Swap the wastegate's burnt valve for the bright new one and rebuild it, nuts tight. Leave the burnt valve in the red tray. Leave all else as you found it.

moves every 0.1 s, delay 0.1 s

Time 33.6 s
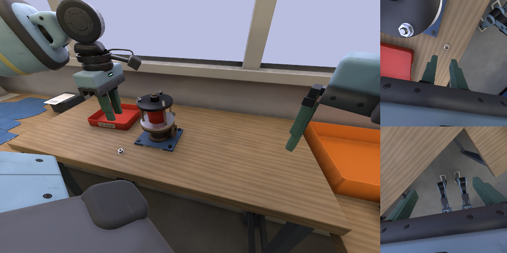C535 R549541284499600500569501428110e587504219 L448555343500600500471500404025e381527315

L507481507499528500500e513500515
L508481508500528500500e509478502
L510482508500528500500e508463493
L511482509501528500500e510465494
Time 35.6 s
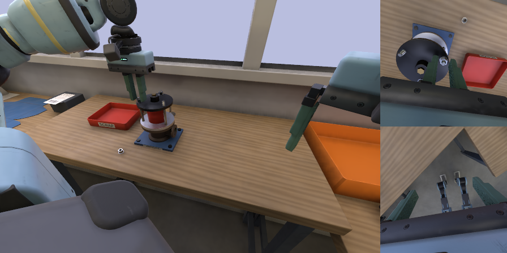C535 R549541284499600500569501428110e587504219 L461552355500600500404500527013e394517324

hold
hold
L500502500500496500500
L500501500500475500500
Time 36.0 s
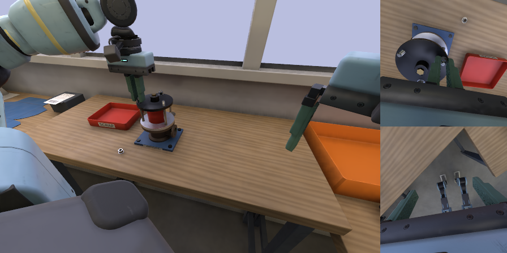C535 R549541284499600500569501428110e587504219 L461552355500600500403500525012e394517324

L500501500500453500500
L500501500500443500500
L500501500500441500500
L500501500500441500500
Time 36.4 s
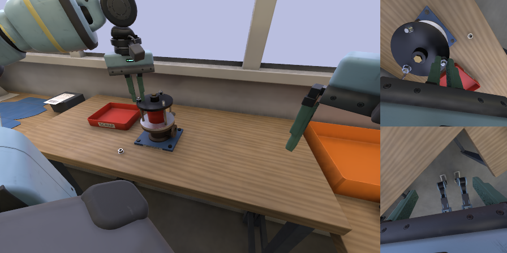C535 R549541284499600500569501428110e587504219 L461552355500600500415500448012e394513322

L500501500500441500500e500483490
L500501500500441500500
L500501500500441500500
L500501499500441500500
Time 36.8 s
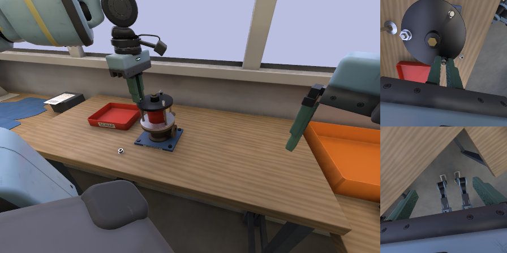C535 R549541284499600500569501428110e587504219 L461552355500600500488500401012e394506318

L500501499500442500500e505478487
L500501499500442500500
L501501499500441500500
L501501499500441499500e511475484
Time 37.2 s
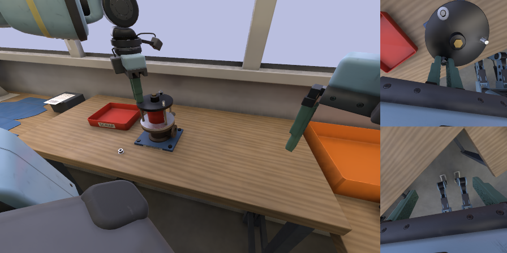C535 R549541284499600500569501428110e587504219 L461552355500600501570501428012e397496312

L501501499500441499500
L501501499499442500500
L501501499499443500500e519475484
L501501499500446499500
